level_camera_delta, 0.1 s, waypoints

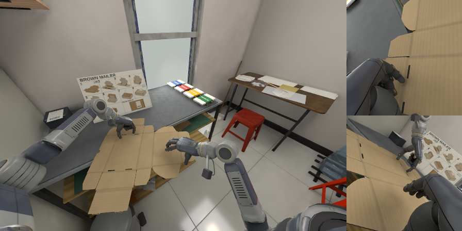R 14 488 318, -38 90 19, -80 -43 43, 96, tips 15 -12 123, 21 99 126, 4 101 126, -13 102 122, -28 101 104. L -272 504 469, -11 99 -10, -75 -15 -65, 41, tips 15 -8 124, 15 -85 126, 6 -44 74, -10 -40 66, -21 -39 60. Base. Camera 1354, 0 61 79, 100 0 0

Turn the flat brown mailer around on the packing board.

R498498504502498501475t484525502i500502499m500500500l500500500 L498504502499500501501t500500500i500498500m500501500r500500500l500499500 B500500500
